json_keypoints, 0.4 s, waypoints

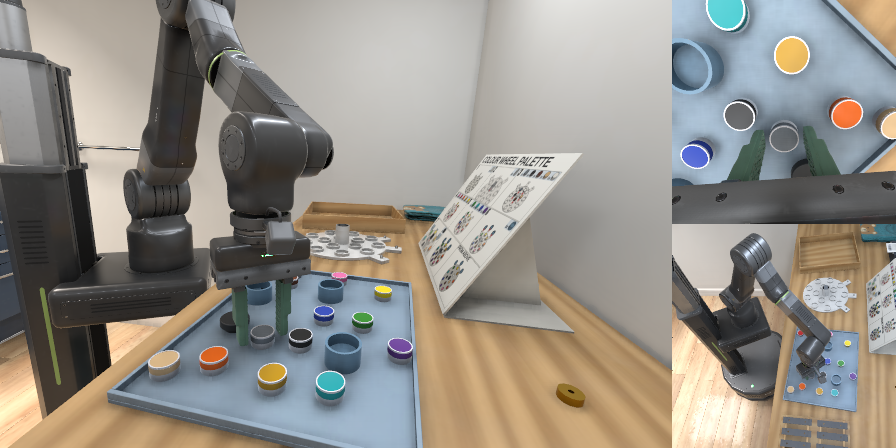R 262 -485 26, 0 0 -100, -98 -20 0, 40. Camera 227 -847 249, 32 92 -22, 95 -32 5
{"arm": {"points": [261.5, -484.3, 146.2, 291.4, -478.7, 26.3, 232.5, -490.4, 26.2]}}

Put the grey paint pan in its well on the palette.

{"arm": {"points": [261.1, -484.3, 150.9, 271.3, -482.5, 31.0, 251.6, -486.4, 30.9]}}
